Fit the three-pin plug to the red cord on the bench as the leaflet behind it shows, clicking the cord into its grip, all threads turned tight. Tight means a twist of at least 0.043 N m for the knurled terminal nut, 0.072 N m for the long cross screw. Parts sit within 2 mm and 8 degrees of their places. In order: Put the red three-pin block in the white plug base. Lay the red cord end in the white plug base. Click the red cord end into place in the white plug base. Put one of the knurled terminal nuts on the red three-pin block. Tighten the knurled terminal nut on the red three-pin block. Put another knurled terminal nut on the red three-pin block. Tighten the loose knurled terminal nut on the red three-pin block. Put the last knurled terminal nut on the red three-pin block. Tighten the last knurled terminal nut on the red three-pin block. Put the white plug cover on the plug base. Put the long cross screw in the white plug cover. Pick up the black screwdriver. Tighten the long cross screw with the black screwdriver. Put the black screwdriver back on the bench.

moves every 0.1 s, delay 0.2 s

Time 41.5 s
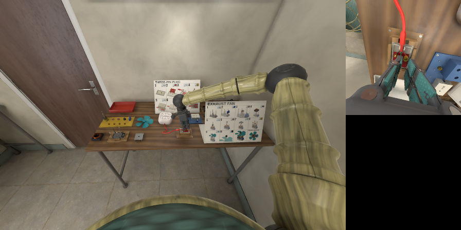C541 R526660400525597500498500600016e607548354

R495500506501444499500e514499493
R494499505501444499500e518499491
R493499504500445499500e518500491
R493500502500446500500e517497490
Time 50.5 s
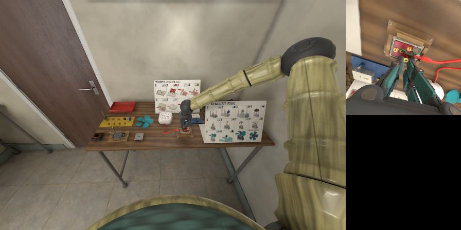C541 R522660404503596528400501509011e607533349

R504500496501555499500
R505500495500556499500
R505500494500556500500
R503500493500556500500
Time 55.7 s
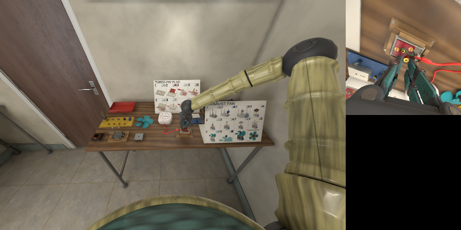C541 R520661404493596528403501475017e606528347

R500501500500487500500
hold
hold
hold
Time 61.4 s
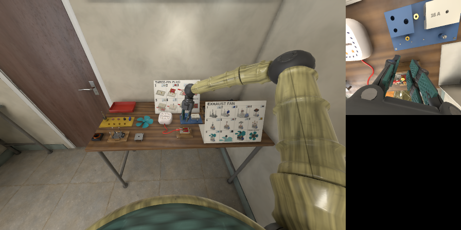C541 R526655419491598483593502462027e603537352

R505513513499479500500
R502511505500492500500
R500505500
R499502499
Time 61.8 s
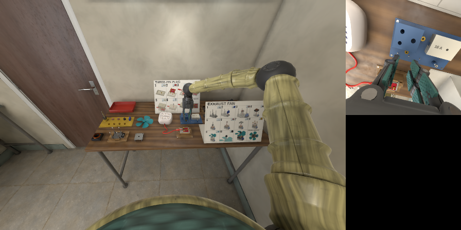C541 R529660426499598479600501501030e599546356

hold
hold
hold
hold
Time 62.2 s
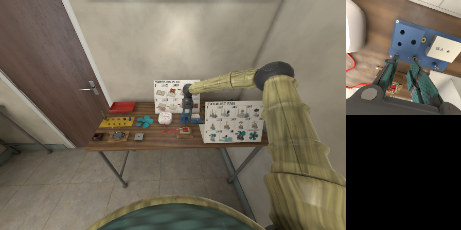C541 R529661427500598479600501501030e598547357

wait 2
R502498499500495500500
R506496499501489500500
R511496498501480500500
R515497498501473499500
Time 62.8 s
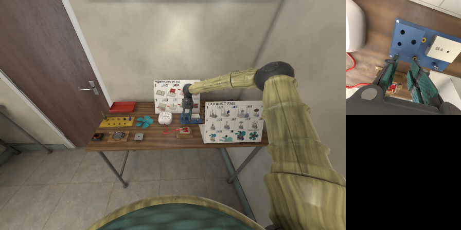C541 R530661426500598479600501504030e598547357

R517498497500469499500
R516499497499470499500
R512501498499479499500
R506504499499488499500
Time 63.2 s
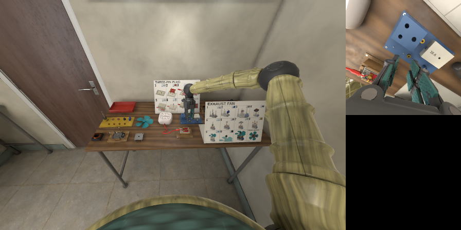C541 R536660426508598482592500540030e601546356

hold
hold
R500500500500500500500
hold
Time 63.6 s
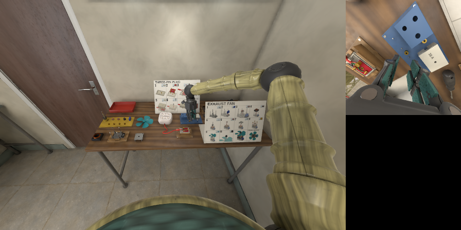C541 R539661425512598483581500558030e603547355

hold
hold
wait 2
R499502499500500500496
R499506499500500500491
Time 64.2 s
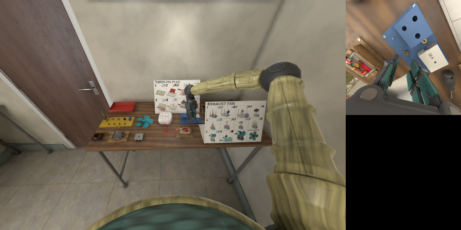C541 R539661425512598483581500559030e603547355

R500511500
R500516500
R499517500
R499514500
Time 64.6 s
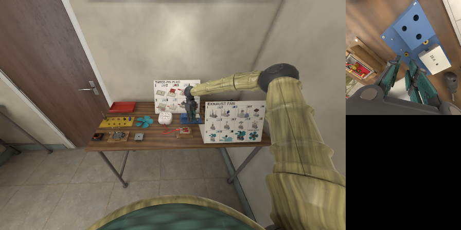C541 R539664425512598483581500558021e602548356

R500509500
R500505499
R500502500
hold
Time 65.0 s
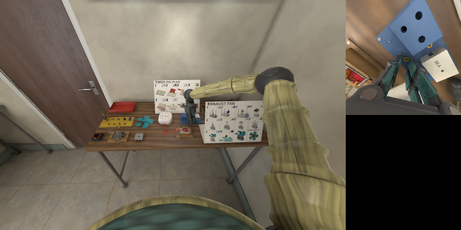C541 R539670425512598483581500558021e601552357

R500499500500500500479
hold
hold
hold
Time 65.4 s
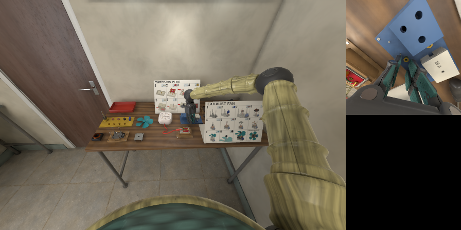C541 R539670425512598483581500558021e601552357

hold
hold
hold
hold
hold
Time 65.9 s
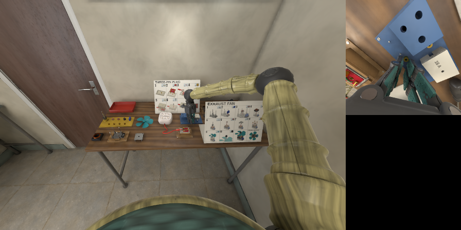C541 R539670425512598483581500558011e601552357

hold
R499495500
R499489500
R500480499
R499473497500499500500
R496469488500497500500
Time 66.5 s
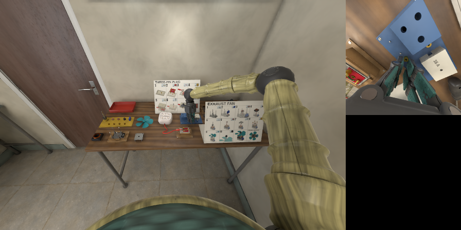C541 R539668425512598483581500559011e601551357

R492470476500494500500
R488480464500490500500
R485492455500487500500
R484500451499486500500
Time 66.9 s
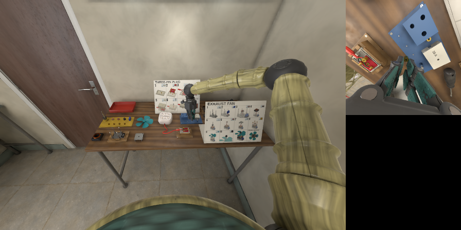C541 R537656420513598484578500562011e605543353

R484500452499486500500
R485502455499487500500
R487503462499489500500
R492505477499494500500
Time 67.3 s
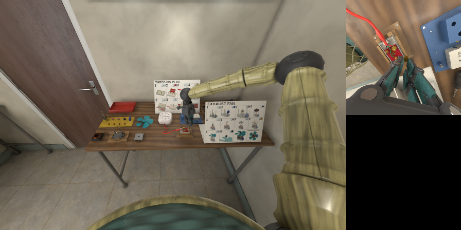C541 R531654400516598488564499577011e608536349

R497505492
R500504500
hold
hold
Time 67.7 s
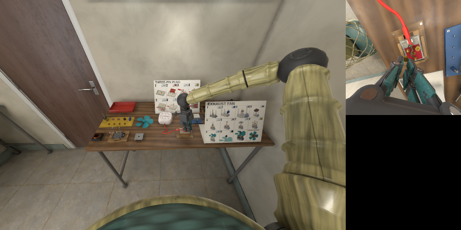C541 R528656390517598489556500583011e608535349

hold
hold
hold
hold
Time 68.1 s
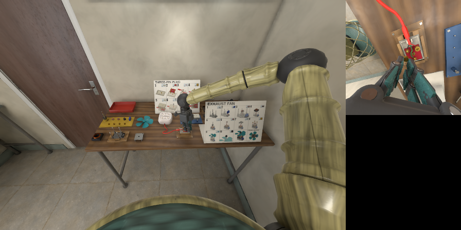C541 R528656390517598489556500583011e608535349

R498500500
R497501501
R495503503
R494504503
R495505502
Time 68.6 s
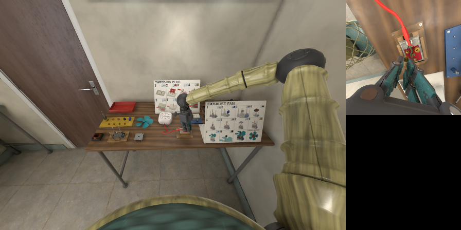C541 R527657391517598489556500583011e607535350

R497505502
R499505501
R500505500
R500504500
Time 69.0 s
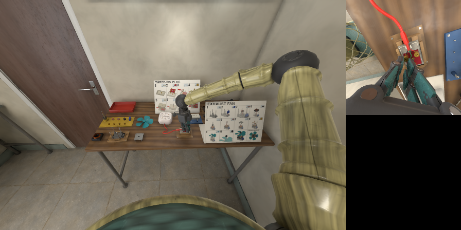C541 R525659392517598488556500583011e605536351

R500504500
hold
hold
R498501497500517500500
R496501495500536500500
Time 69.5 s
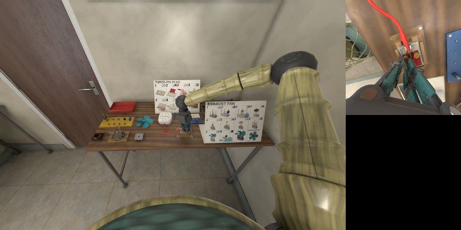C541 R525660392517598489556500583011e605537352

R494501495500547500500
R493501496500552500500
R492501497500554500500e503493496
R491501499500554500500e502491496
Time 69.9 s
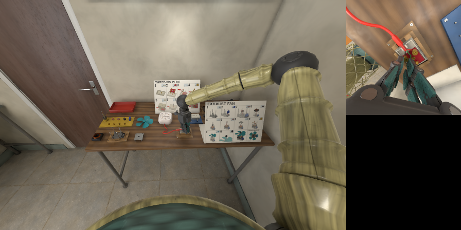C541 R524660390511598483585500552011e606537351

R491501500500554500500e502490495
R492501502500555501500e501487494
R493501503500554501500
R493501504500552500500
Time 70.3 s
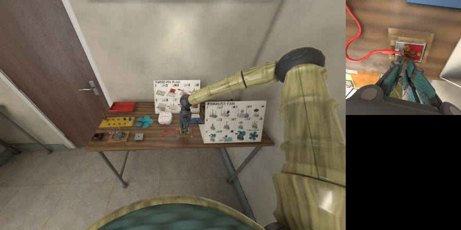C541 R520660390495598480597500476011e607534349

R495501504500543500500
R497501503499531500510
R498501502499517500506
hold
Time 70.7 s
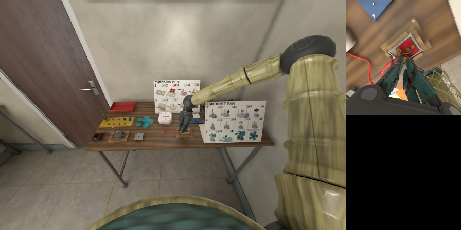C541 R518660392483598489555501417011e604525347

hold
R500498499501496500500
R501497497500480501500
R503497496499462501500
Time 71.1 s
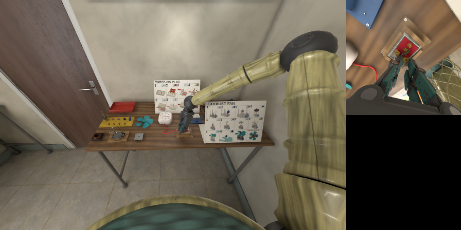C541 R518661392481598491542500409017e602524346

R506499496498451501500
R507499496498447501500
R507499497498445501500
R507499498498444500500
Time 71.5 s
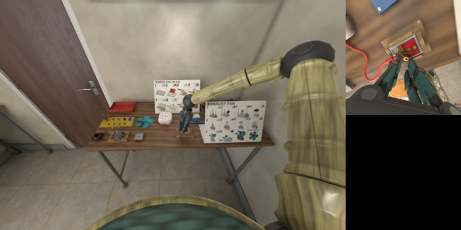C541 R519660390488597481585500447017e608534348

R507499500497442500500
R507500502497441499500
R507501504498440499500
R506501505498440498500
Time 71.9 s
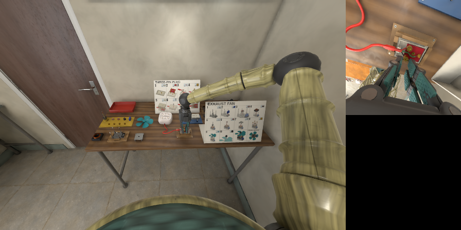C541 R522659390504597475598500517017e606538351

R504501505499449498500
R502501504499461498483
R501500502500477499500
R500500501500491500500
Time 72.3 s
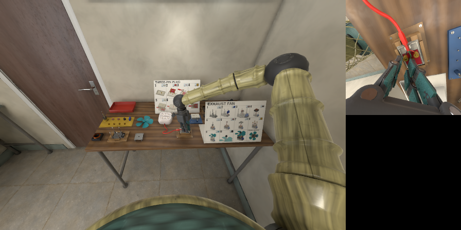C541 R525660392524596485553500585017e601539354

hold
R499500500500501500500
R498500498500514500500
R497500495500533500500
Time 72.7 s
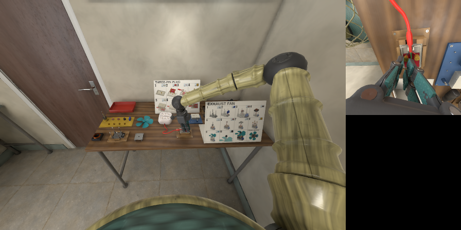C541 R525660393527596490534500594010e600539354

R496500494500548500500
R494500495500556501500
R493500496501560501500
R492500497501560500500
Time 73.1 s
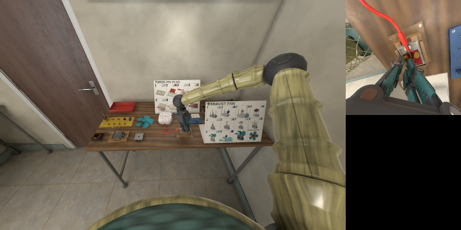C541 R524660391521596479570500572010e601539354

R492500499500560500500
R492500501500560500500
R492501502500559500500
R493501503500558501500e507481489
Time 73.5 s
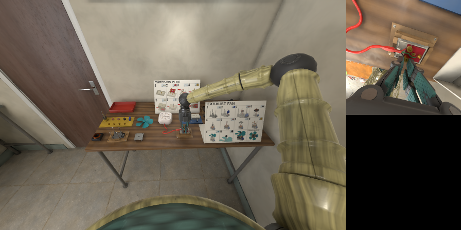C541 R521660390497596471600500491010e607539351

R495500504500550501500e502478490
R496500504500539500510e497480493
R498501502500524500506
R499500501500510500500
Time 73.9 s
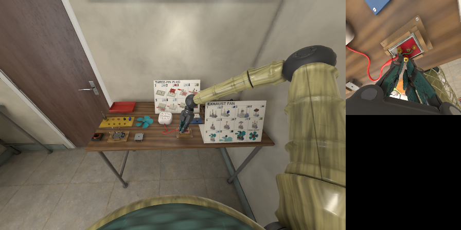C541 R518660392476596482561500421010e610532347

hold
hold
hold
hold
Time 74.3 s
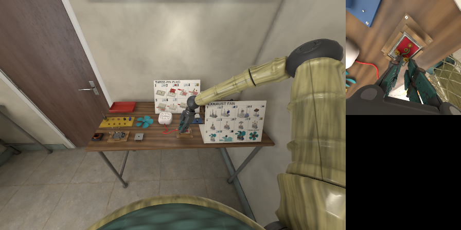C541 R518660392473595488542500409016e609528346

R500500499500497500500
R501498497500480500500
R503497496500462499500
R505498496500450499500
R505499496500445500500
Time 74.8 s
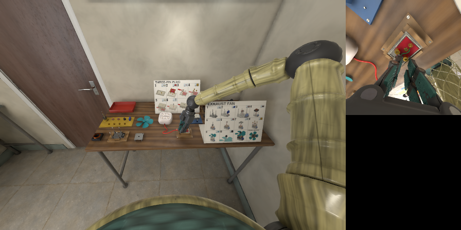C541 R518660392475596485553500415016e610530346

R506500497500442500500
R507500498500441500500
R507499500500440499500
R507500502500440499500
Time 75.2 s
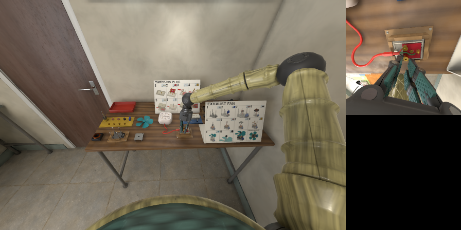C541 R521659390493596472597501478016e609538350

R506500504500440499500
R506501504500441499500
R504501504500451500500
R502501504500464500483
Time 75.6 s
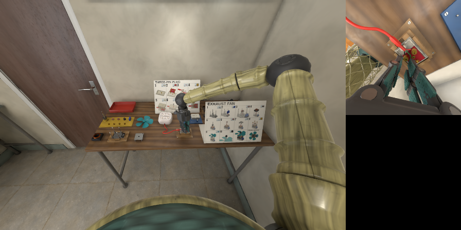C541 R524659391518596477579500561016e603540353

R501501502500480499500
hold
hold
R499501500500503500500
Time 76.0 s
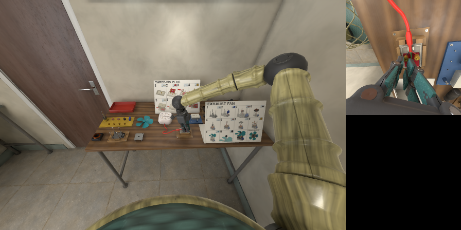C541 R525660393527596490535500594010e600539354

R498501498500518501500
R497501496500537501500
R495501495500551500500
R494501495500557500500
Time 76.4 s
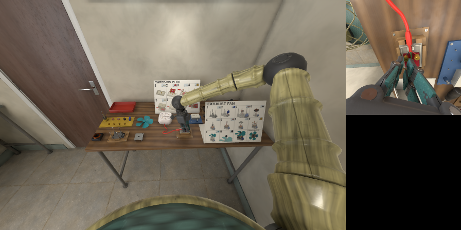C541 R525660392526596487544500590010e600539354

R493501496500560500500
R492501497500561501500
R492501499500561501500
R492501501500560500500
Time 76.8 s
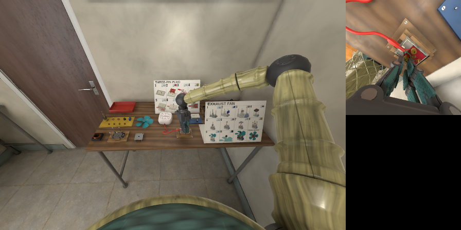C541 R523660390509596472595500532010e604540353

R492502503500559500500
R493502504500558500500
R495501504500549500500
R497501503500537500510e495479493
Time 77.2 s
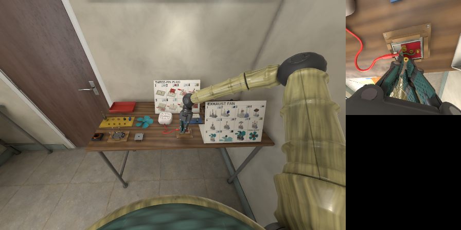C541 R519660391484596476585500447010e611537349

R498501502500522500506
hold
hold
R501500499500499500500
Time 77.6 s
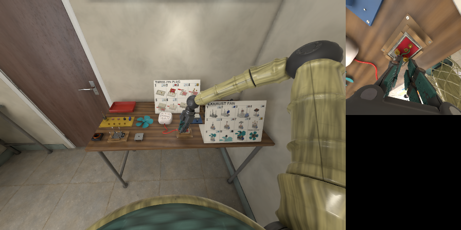C541 R518660392474596488543500410021e610529346

R501499498500484500500
R502497496500465500500
R504498496499452500500
R505499496500445500500
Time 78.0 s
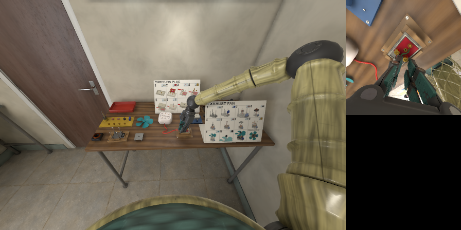C541 R518660392475596486550500414016e611530346

R506499497500442500500
R507499497500441499500
R507500500500440499500
R507500502500440499500
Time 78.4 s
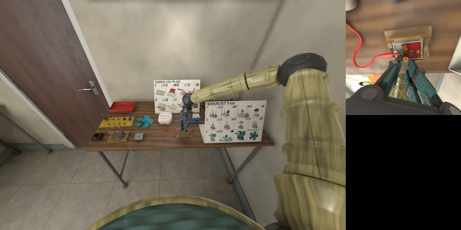C541 R521659390492596472596501473016e610539349

R507500503500440500500
R506501504500440500500
R504502504500449499500
R502502504500461499483
